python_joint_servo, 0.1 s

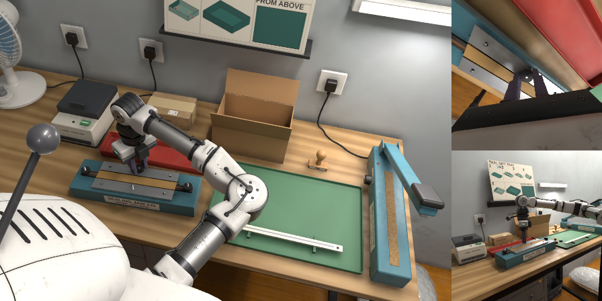R joints 33 95 -79 106 98 -100 -163, 689 163 83, 0 -1 -100, 84 -54 0, 24. Torso joints 503. Base. Camera 58 -219 945, 66 14 -74, 26 -97 5
arm.servo_j([0.578, 1.660, -1.370, 1.852, 1.712, -1.743, -2.853])
arm.gripper.move(0.024)
torso.move(0.503)
base.move(0.000, 0.000, 0.000)

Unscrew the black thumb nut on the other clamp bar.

arm.servo_j([0.577, 1.665, -1.376, 1.848, 1.725, -1.737, -2.594])
arm.gripper.move(0.039)
